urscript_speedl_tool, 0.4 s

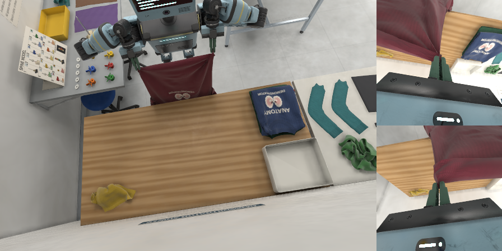R -361 882 652, 10 89 -45, 97 1 24, 5. L 59 851 716, 3 89 -46, 100 0 6, 3. Base. Camera 1270, -8 94 32, 100 9 0

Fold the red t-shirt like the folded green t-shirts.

speedl(in_tool([0.045, 0.000, 0.122, 0.00, 0.37, 0.00]), a=5) # right
rq_move(240) # right
speedl(in_tool([0.039, 0.001, 0.111, 0.00, 0.36, -0.01]), a=5) # left
rq_move(255) # left
set_base([0.000, 0.000, 0.000])
